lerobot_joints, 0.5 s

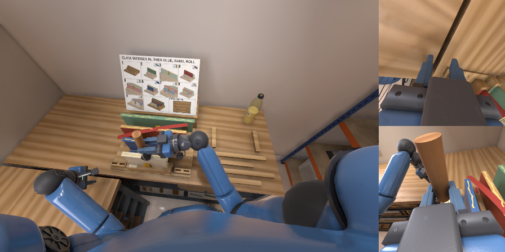R joints -26 -1 128 59 -71 -45, 388 133 239, 15 97 -19, 99 -15 0, 30. L joints 44 -5 128 14 -107 52, 366 419 50, 34 0 -94, 94 0 34, 36. Torso joints 635. Base. Camera 103 -11 739, 58 -9 -81, -15 -99 0
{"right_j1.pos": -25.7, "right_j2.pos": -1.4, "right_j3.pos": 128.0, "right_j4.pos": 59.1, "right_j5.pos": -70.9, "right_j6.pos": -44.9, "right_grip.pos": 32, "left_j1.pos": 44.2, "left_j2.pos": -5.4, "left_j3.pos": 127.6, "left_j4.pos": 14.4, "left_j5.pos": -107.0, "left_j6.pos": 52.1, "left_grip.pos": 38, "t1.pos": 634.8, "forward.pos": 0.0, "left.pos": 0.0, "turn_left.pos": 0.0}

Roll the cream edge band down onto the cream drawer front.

{"right_j1.pos": -25.8, "right_j2.pos": 0.1, "right_j3.pos": 129.5, "right_j4.pos": 57.8, "right_j5.pos": -72.7, "right_j6.pos": -42.0, "right_grip.pos": 0, "left_j1.pos": 44.3, "left_j2.pos": -5.4, "left_j3.pos": 127.6, "left_j4.pos": 14.4, "left_j5.pos": -107.0, "left_j6.pos": 52.1, "left_grip.pos": 38, "t1.pos": 634.4, "forward.pos": 0.0, "left.pos": 0.0, "turn_left.pos": 0.0}
